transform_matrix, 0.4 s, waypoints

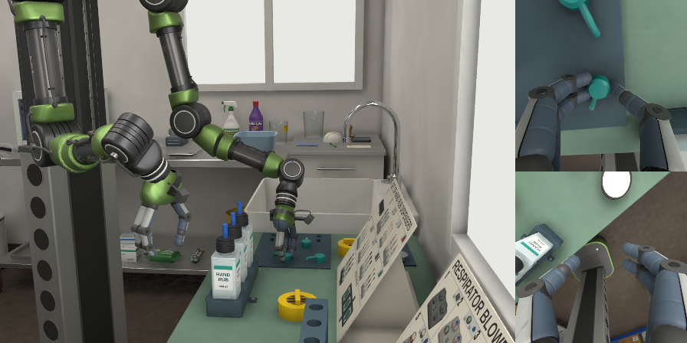R 450 -270 223, 0 0 -100, -22 -98 0, 56, tips 0 -37 145, 12 36 146, -12 36 147. L 454 251 28, -1 4 -100, 13 -99 -4, 21, tips 0 18 145, 12 -20 146, -12 -20 146. Base. Camera 1155 -1097 592, -49 85 -20, 87 50 -2
right matrix: 0.975 -0.221 -0.001 0.450 -0.221 -0.975 -0.004 -0.270 0.000 0.004 -1.000 0.223; gripper: 0.056; thumb: 0.000 -0.037 0.145; index: 0.012 0.036 0.146; middle: -0.012 0.036 0.147
left matrix: 0.992 0.129 -0.006 0.454 0.129 -0.991 0.037 0.251 -0.001 -0.037 -0.999 0.028; gripper: 0.021; thumb: 0.000 0.018 0.145; index: 0.012 -0.020 0.146; middle: -0.012 -0.020 0.146
base: 0.000 0.000 0.000

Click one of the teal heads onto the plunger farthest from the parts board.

right matrix: 0.975 -0.223 -0.002 0.451 -0.223 -0.975 -0.006 -0.270 -0.001 0.006 -1.000 0.223; index: 0.012 0.036 0.147; middle: -0.012 0.036 0.146
left matrix: 0.993 0.120 -0.006 0.456 0.120 -0.992 0.049 0.251 -0.001 -0.049 -0.999 0.045; gripper: 0.005; thumb: 0.000 -0.014 0.127; index: 0.012 0.008 0.133; middle: -0.012 0.008 0.133
